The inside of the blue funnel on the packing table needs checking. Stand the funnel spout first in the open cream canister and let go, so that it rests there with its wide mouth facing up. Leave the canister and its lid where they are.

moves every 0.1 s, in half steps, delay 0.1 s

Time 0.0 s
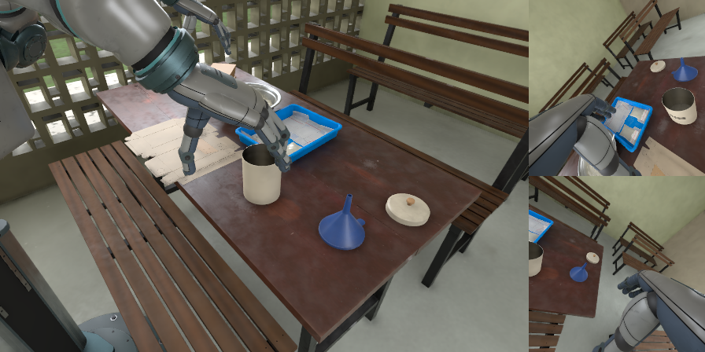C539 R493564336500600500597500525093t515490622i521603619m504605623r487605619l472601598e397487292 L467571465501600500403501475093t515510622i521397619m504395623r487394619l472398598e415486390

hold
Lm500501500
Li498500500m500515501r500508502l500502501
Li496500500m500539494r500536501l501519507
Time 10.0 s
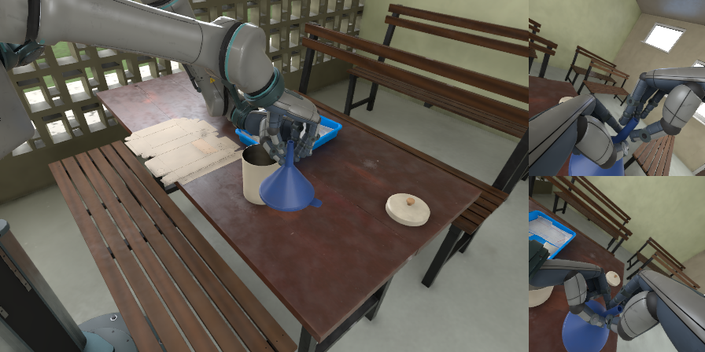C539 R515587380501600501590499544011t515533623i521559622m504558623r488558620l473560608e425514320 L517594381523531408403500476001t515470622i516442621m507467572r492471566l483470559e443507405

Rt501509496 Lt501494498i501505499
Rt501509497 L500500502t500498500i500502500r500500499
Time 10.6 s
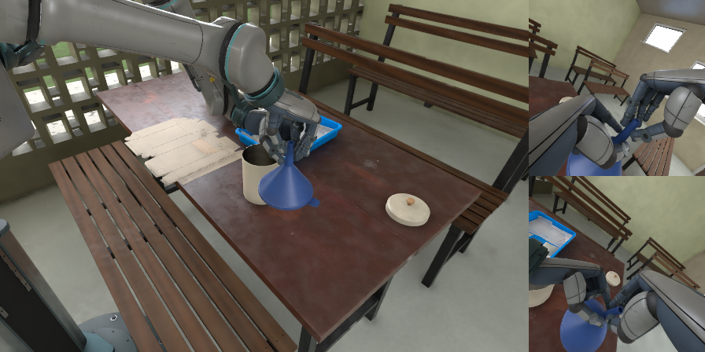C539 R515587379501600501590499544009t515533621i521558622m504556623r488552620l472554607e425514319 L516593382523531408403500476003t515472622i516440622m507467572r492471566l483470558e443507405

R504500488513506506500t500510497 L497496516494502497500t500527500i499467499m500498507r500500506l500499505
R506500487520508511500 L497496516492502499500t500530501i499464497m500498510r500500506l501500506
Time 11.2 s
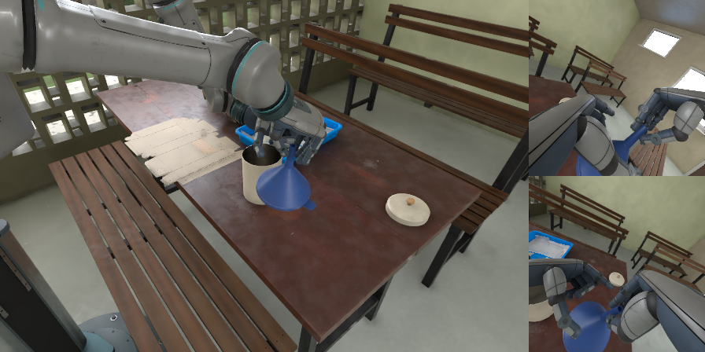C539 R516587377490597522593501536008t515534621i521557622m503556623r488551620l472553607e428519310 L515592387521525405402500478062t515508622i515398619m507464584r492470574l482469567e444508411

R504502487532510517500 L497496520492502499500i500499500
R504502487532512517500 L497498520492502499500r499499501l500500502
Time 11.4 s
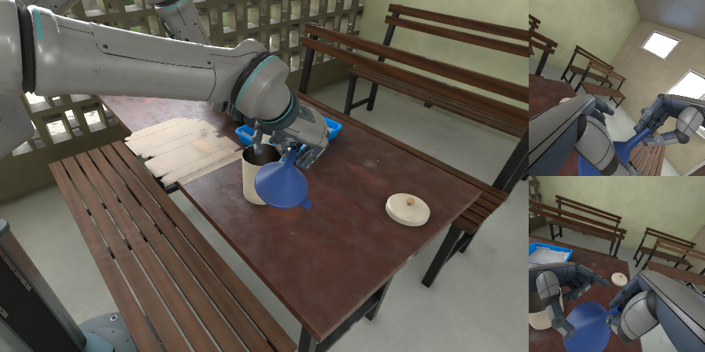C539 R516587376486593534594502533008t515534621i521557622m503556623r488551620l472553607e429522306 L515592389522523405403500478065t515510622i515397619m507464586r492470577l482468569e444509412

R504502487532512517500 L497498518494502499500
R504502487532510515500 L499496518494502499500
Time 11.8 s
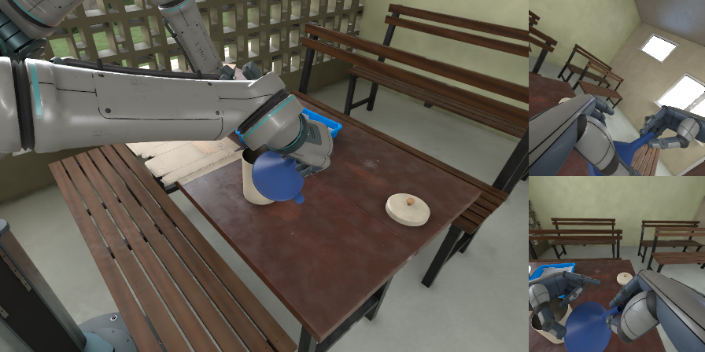C539 R517587374479582553596507526008t515534621i521557622m503556623r488551620l472553607e430529297 L514591393520518404402500479065t515510622i515397619m507464586r491469578l481468571e445510417

R502506488532512517500 L497498518494502499500
R502504488532510517500 L497498520492502499500
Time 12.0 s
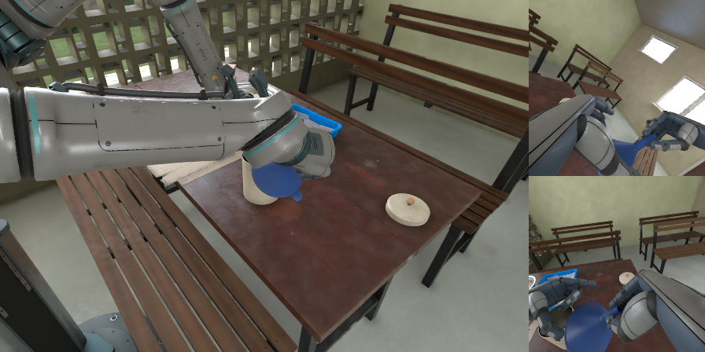C539 R517587373476572565597511523008t515534621i521557622m503556623r488551620l472553607e430533294 L514591395521515403402500479065t515510622i515397619m507464586r491469578l481468571e445511418

R504504488532510517500m501495498 L499500518492500499500
R504504488532512517500 L499498518494502499500
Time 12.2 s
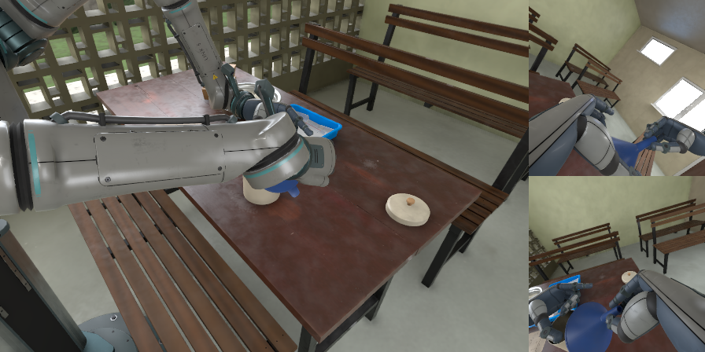C539 R517587372475562574597515520008t515534621i521557622m503556623r488551620l472553607e430537291 L514590397520513403402499480065t515510622i515397619m507464586r491469578l481468571e445512420

R502504488530512515500 L499498518494502499500
R502504488532512515500 L499498518494502497500
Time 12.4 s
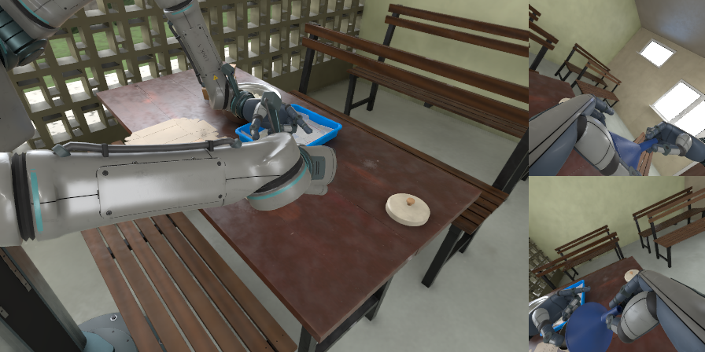C539 R518587371475551582596519518008t515533621i521557622m504556623r488551620l472553607e430541289 L514590399519510402402499480065t515510622i515397619m507464586r491469578l481468571e446513422

R502506490532510517500 L499500518494500497500
R502506490530510517500 L500500514494500499500
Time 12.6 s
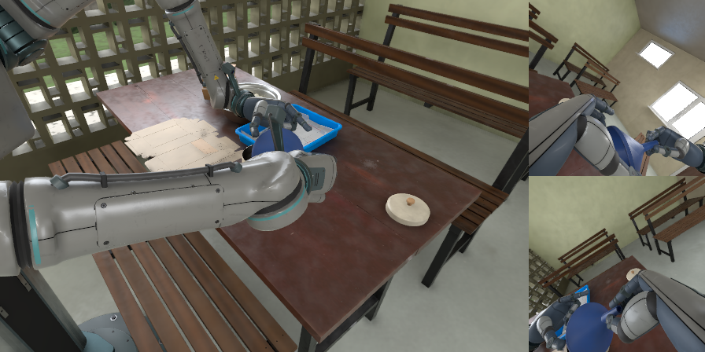C539 R518587370476539589596522516008t515533621i521557622m504556623r488551620l472553607e429545286 L513590401519508402402500481065t515510622i515397619m507464586r491469578l481468571e446514424

R502506490532512517500 L503500509492502499500
R501504492532512515500 L503500496492502499500
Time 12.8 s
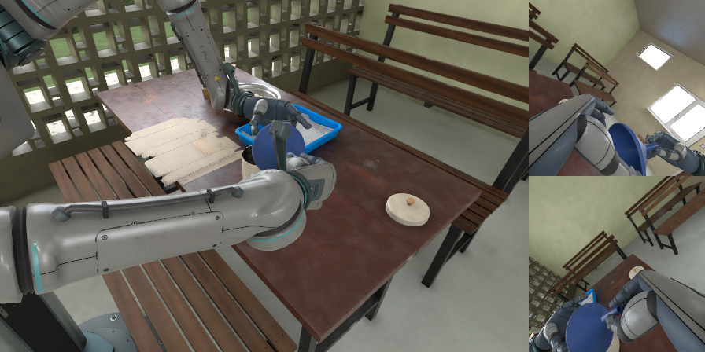C539 R518587369477528593595527515008t515533621i521557622m504556623r488551620l472553607e429550285 L513590403519506402402500481065t515510622i515397619m507464586r491469578l481468571e446515426

R501504492530510515500 L504500488494500499500
R499504494524508512500 L502500488496500499500
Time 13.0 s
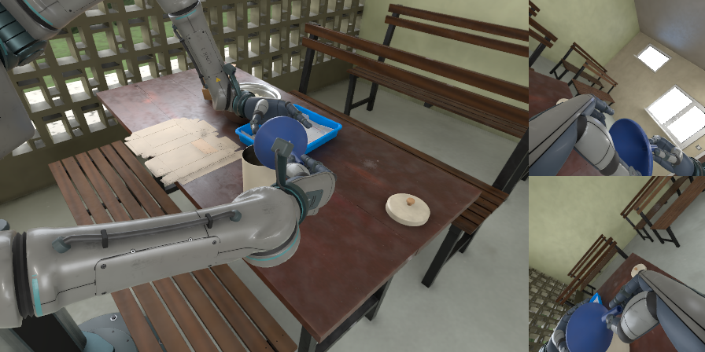C539 R519587368480515597594531514008t515533621i521557622m504556623r488551620l472553607e428554283 L514590403518503402402500482065t515510622i515397619m507464586r491469578l481468571e447516427

R499504496517506509500t500506498i499496499m500496499 L501500492
R500502498509504506500 L501500496498500500500
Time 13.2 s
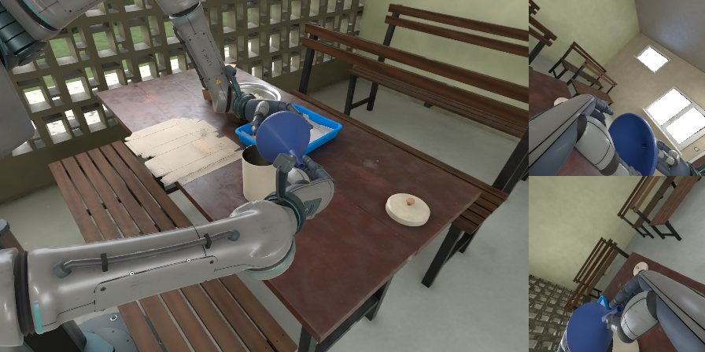C539 R519587367483505598593534515008t515533621i521557622m504556623r488551620l472553607e427558282 L514590401518501402402500482065t515510622i515397619m507464586r491469578l481468571e447516427

hold
Rt500506498
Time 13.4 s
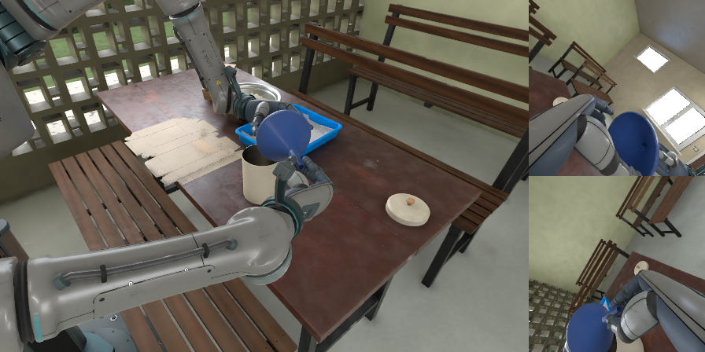C539 R519588367484501599592536514009t515533622i521557622m504556623r488551620l472553607e427559282 L514590401518500402402500482065t515510622i515397619m507464586r491469578l481468571e447517426

hold
hold
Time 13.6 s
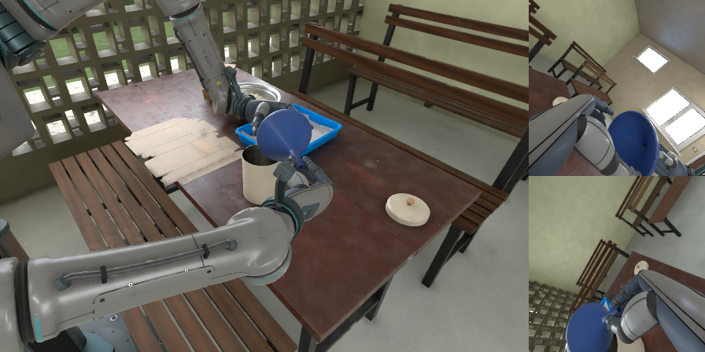C539 R519588367485500599592536514009t515532622i521557622m504556623r488551620l472553607e427559282 L514590401518500402402500482065t515510622i515397619m507464586r491469578l481468571e447517427

Lt500501500i500498500m499500502
Lt500507499i501490496m499490512r500498506l501499502
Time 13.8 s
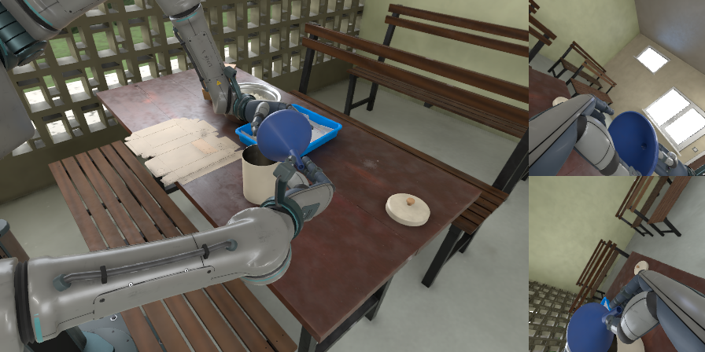C539 R519588367485500599592536514009t515532622i521557622m504555623r488551620l472553607e427559282 L514590401518500402402500482065t515510622i515397619m507464586r491469578l481468571e447517427

Lt498516494i504478488m497462528r498482525l498491517
Lt499522487i505479486m497427523r495439536l492462531
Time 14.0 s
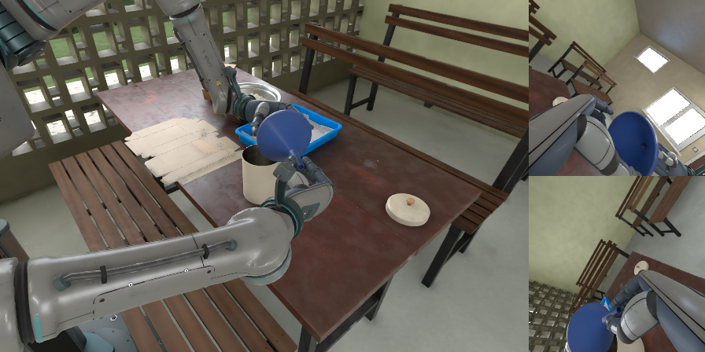C539 R519588367485500599592536514009t515532622i521557621m504555623r488551620l472553607e427559282 L514590401518500402402500482069t515512622i516394618m506462589r491468579l481468571e447517427

Lt501519486i505482486m498422507r496414522l486428519
Lt500512489m501444493r499422500l488420491
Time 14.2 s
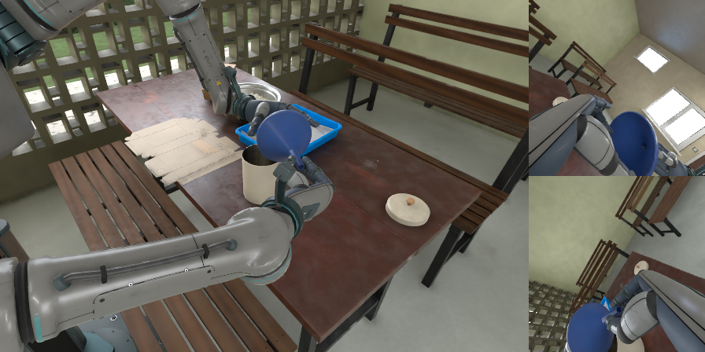C539 R519588367485500599592536514009t515532622i521557621m504555623r488551620l472553607e427559282 L514590401518500402402500482093t514525617i519378609m503430613r489451603l479458588e447517427

Lt501505493i501496493l495445479
Li500499497m501486493r501482490
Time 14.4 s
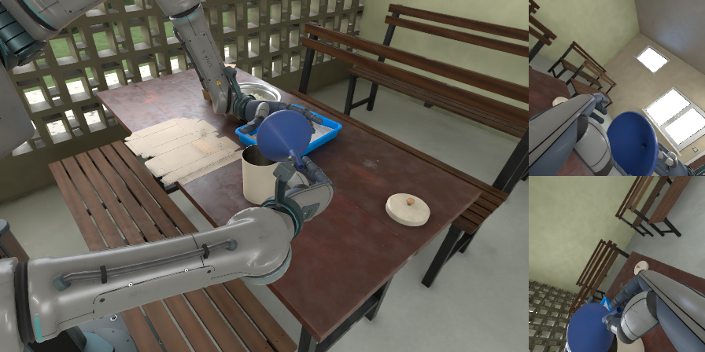C539 R519588367485500599592536514009t515532622i521557621m504555623r488551620l472553607e427559282 L514590401518500402402500482093t515535608i521371602m503381610r487389612l469403598e447517427

Lr500491493l501493492
L498500488496500499500t500492506i500512510m500509509r500510509l503504506
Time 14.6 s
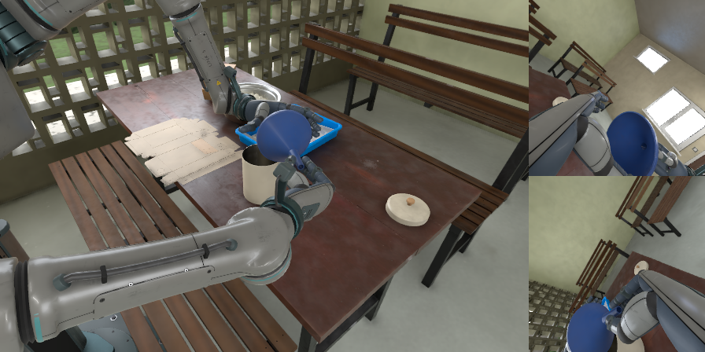C539 R519588367485500599592536514009t515532622i521557621m504555623r488551620l472553607e427559282 L514590401518500402402500482093t515537605i521370599m504373606r488373604l468380582e447517427

L497500467488496498500t500489509m500512510r500511509
L499500459484494497500t500488509i500512510m500513510r500513510
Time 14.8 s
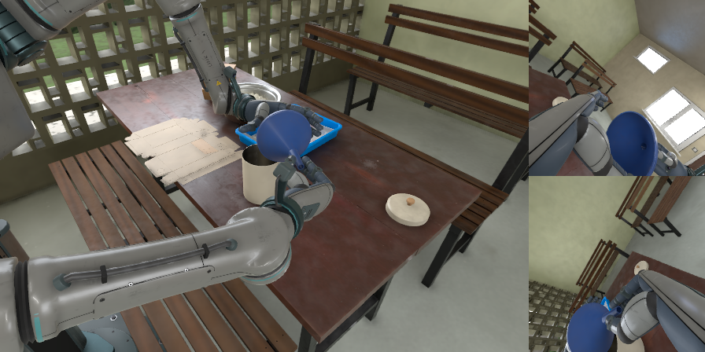C539 R519588367485500599592536514009t515532622i521557621m504555623r488551620l472553607e427559282 L514589400518499402402500482093t515536606i521372601m504370605r487371603l469379581e447517426

L502500466488496498500t500489507i500512509m500512509r500514509l502510509
L504498478494498499500t500489506i500511508m500511508l501511509
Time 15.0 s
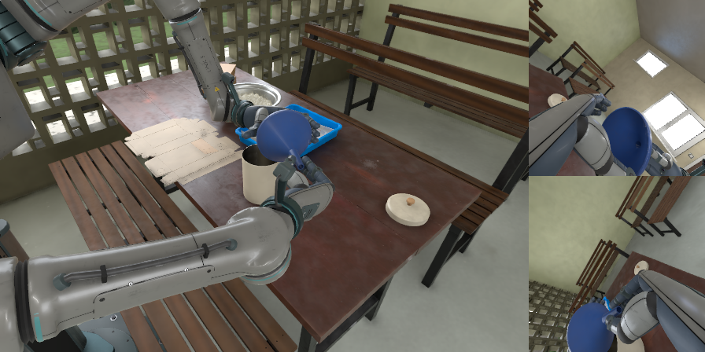C539 R519588367485500599592536514009t515532622i521557621m504555623r488551620l472553607e427559282 L514589395520493402402500480093t515527613i521381609m504381614r488382611l471384587e448518426

Lt500491504i500511507m500510506r500505503l501511509
L501500496t500500502i500501501r500503502l500505504
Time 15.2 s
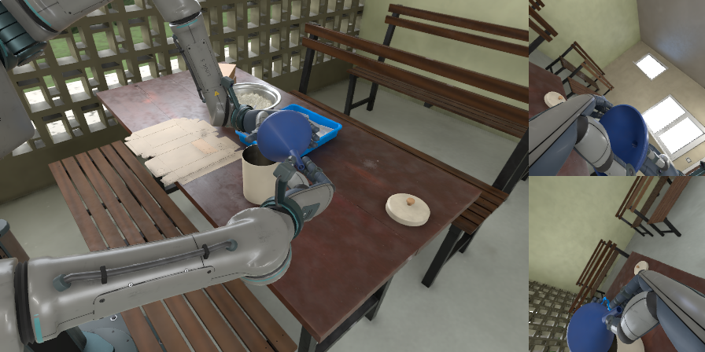C539 R519588367485500599592536514009t515532622i521557622m504555623r488551620l472553607e427559282 L514589393521490403402500479093t515522616i521388614m504388619r488390617l472391593e448519426

Rt500510497m501497498 Lt500505497i500504501m500501499r500502501l500504503
Rt500511496i500496499 Lt500502499i500506502m500501500r500503501
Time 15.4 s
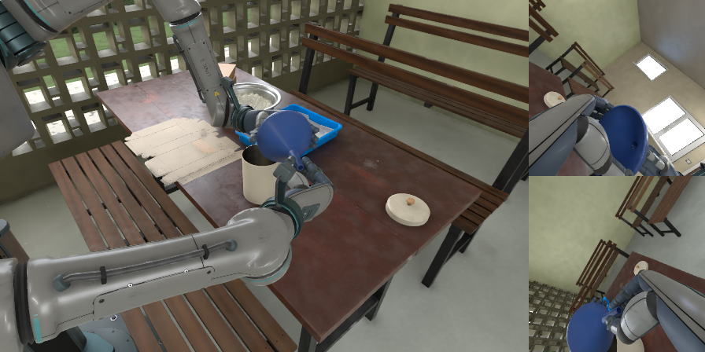C539 R519588367485500599592536514009t515531622i521556621m504555623r488551620l472553607e426559281 L515589393522490403402500478093t515518619i521389616m504391621r487391618l472396597e448519425

Rt500512496m500497498 Lt500498500i500506502r500504502
Lt500496501i500506502m500503501r500503501l500502501
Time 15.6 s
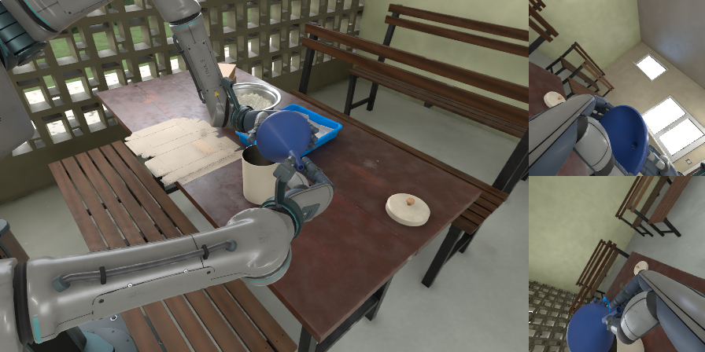C539 R519588367485500599592536514009t515532622i521556621m504555622r488551620l472553607e426559281 L514589393522490403402500478093t516522617i521390616m504391621r487392618l472397598e448519425

Rt501511497 Lt500493502i500507503m500505502r500502501l500503502
Rm501496499 Lt500492501i500508503m500506502r500503501l500504502
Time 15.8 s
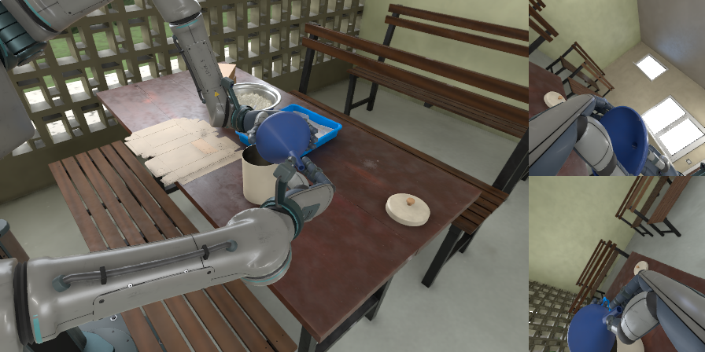C539 R519588367485500599592536514008t514532621i521556621m504555622r488551620l472553607e426559281 L514589393522490403402500478093t515519618i521392616m504392621r487393619l472398598e448519425

Li500508504
R500500500 L500500500500500500500t499495501m500505501
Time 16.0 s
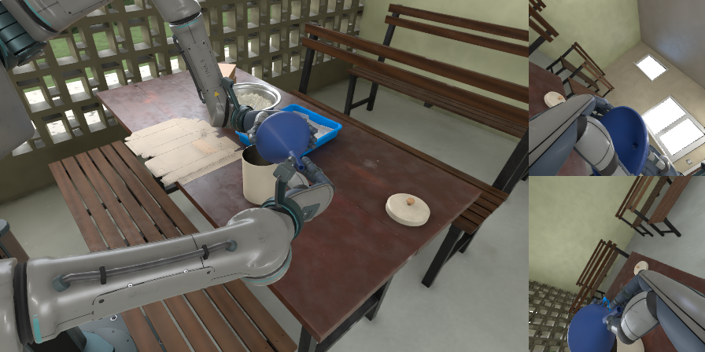C539 R519588367485500599592536514008t514532622i521556621m504555622r488551620l472553607e426559281 L514589393522490403402500478093t516517619i521393617m504394622r487393619l472401600e448519425

hold
Lt498496501
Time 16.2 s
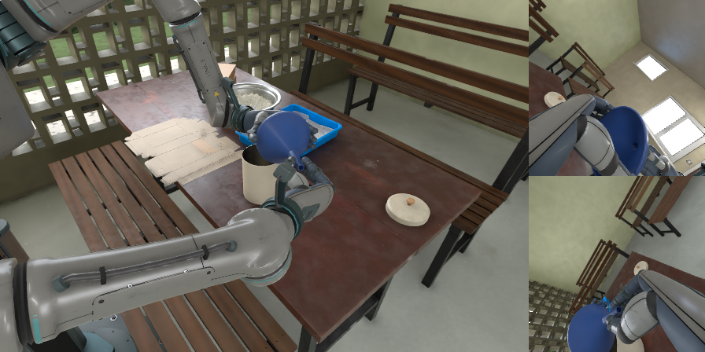C539 R519588367484500599592536514008t514532622i521556621m504555623r488551620l472553607e426559281 L515589393522490403402500478093t516516618i521392617m504395622r487395620l472402600e448519425

hold
hold
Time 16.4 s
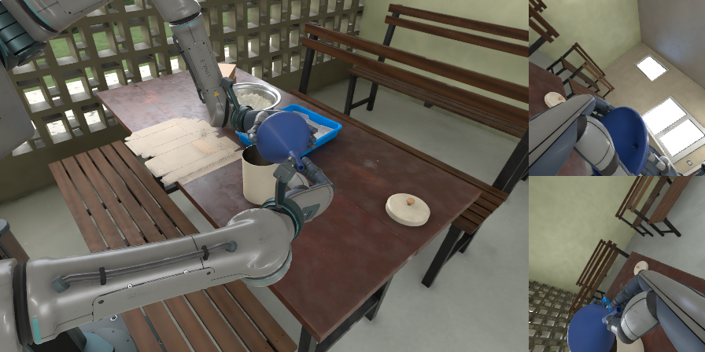C539 R519588367484500599592536514008t514532622i521556621m504555623r488551620l472553607e426559281 L515589393522490403403500478093t515516619i521393618m504396623r487395620l472402600e448519426

L498500498500502500500
L499500496500504500500
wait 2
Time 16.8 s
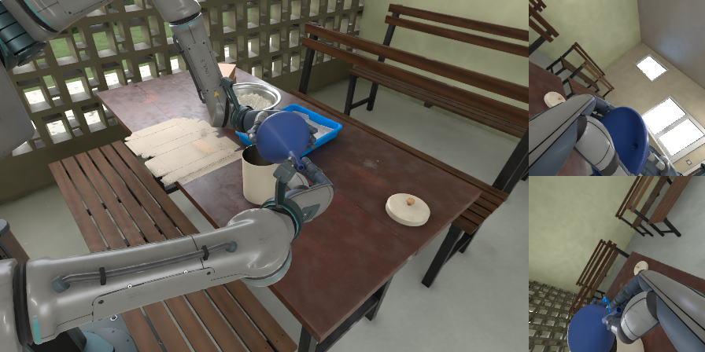C539 R519588366485500599592536514008t514532622i521555621m504555623r488551620l472553607e426559281 L515589393522490403402500478093t515516619i521393618m504396623r487395620l472402600e448519426

R500500500t501508497i500498499
R501498496t500503500i500499500m500499500
R502498486t500499500i500501500m500501500r500501500l500501500
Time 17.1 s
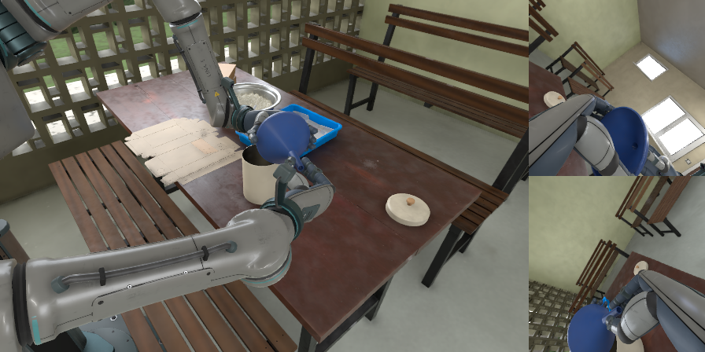C539 R519588366484500599592536514009t514532622i521555621m504555623r488551620l472553607e426559281 L515589393521490403402500478093t515516619i521393618m504396623r487395620l472402600e448519426

R506500475t500497500i500503501m500504500r500504500l500503501 L498500500502502500500
R509500457t500496499i500505501m500506500r500506500l500505501 L497498506508502501500
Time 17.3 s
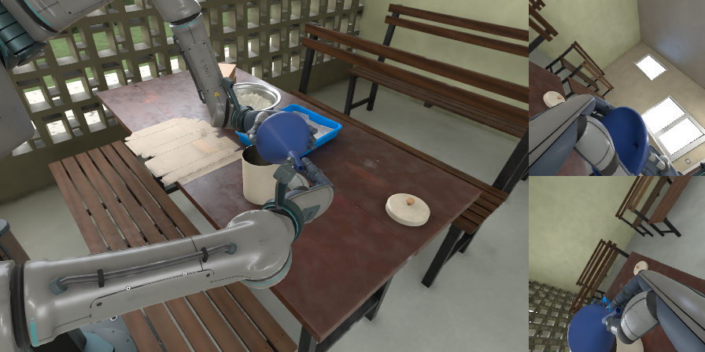C539 R519587365484500599592536515011t514530622i521556621m504555623r488551620l472553607e426559281 L514589392521490403402500479093t515516619i521393618m504396623r487395620l472402600e448519425

R509500443t501485499i500516502m500515500r500525501l500521501 L498496514516502501500
R508500437t501475500i500527501m500524500r500533500l499531498 L496494522526504500500
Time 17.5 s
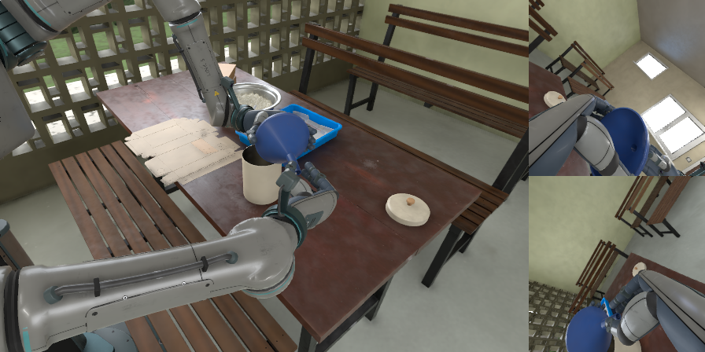C539 R520588361484500599592536514015t514528622i521558622m504559623r488554620l472555607e426559280 L514589393521492402402500479093t515517618i522394618m504396623r487395620l472402600e448518425

R508500440t501479500i500527500m500527500l500529496 L494492527534504502500t500494501i499506502m500502500
R509500445t500488500i500519499l501515497 L491492531538504502500
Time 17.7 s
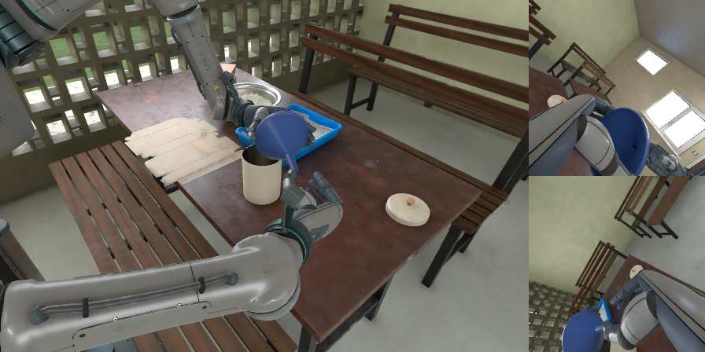C539 R521587354485500599592536514039t515517622i521571624m504570623r487573621l471572608e425559278 L514589395520501402402501481093t515517618i522394618m504396623r487395620l472402600e447515424

R508500451m500510500r500508499l501508497 L491492531536504502500
R506500462l500504499 L491492529536504502500
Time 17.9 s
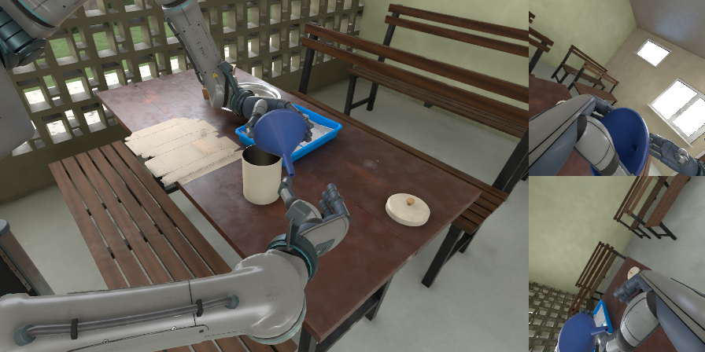C539 R522587348485500599592536514066t515506622i521587623m504586623r487586620l472587605e424559277 L513589398518516403402503482093t515516618i521394618m504396622r487395620l472402600e444510421

R504500474 L492492527536504502500
R502500486l500501500 L492494527538504502500
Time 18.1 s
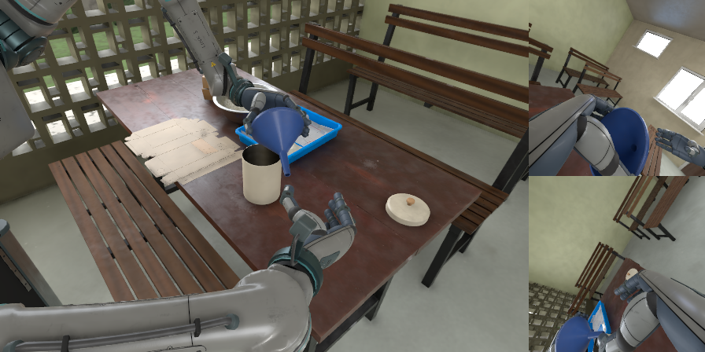C539 R523587344485500599592536514070t515505622i521590623m504589623r487589619l472589604e424559277 L512588402516529406401504484093t515516618i521394618m504396622r487395620l472402600e442506418

Rl500501500 L492494527538504502500
L492494527536504502500
